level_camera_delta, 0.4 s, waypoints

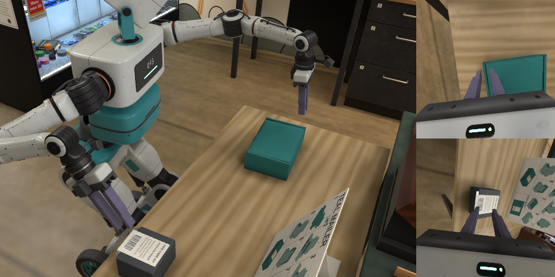R -189 798 698, 53 81 -25, 74 -58 -35, 38. L 375 783 1249, 13 99 -5, -40 0 -92, 24. Base. Camera 939, 2 60 80, 100 -4 0

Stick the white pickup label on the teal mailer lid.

R493543503493501484500 L500500500 B500500500
